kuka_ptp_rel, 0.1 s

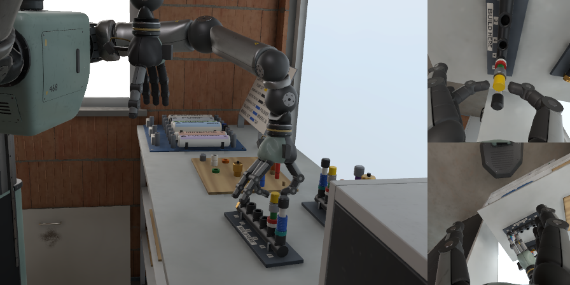R joints 141 25 -103 127 -68 43 105, 362 -67 360, 0 0 -100, 0 100 0, 126, tips 0 -75 145, 23 74 147, 0 74 147, -23 74 147. L joints 99 8 -110 61 -69 21 -5, 651 32 141, 2 -15 -99, 88 48 -5, 29, tips 0 24 129, 23 -91 138, 0 -22 131, -23 -89 139. Torso joints 801. Base. Camera 711 -1074 573, -18 95 -27, 98 20 4

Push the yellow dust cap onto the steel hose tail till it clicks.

L: PTP_REL {A1 0.34, A2 0.05, A3 0.23, A4 0.23, A5 -0.36, A6 0.11, A7 0.11}
L: GRIP(28.3)
L: SET_index({index_x 0.0, index_y -1.7, index_z -1.4})
L: SET_ring({ring_x 0.0, ring_y -3.0, ring_z -2.8})
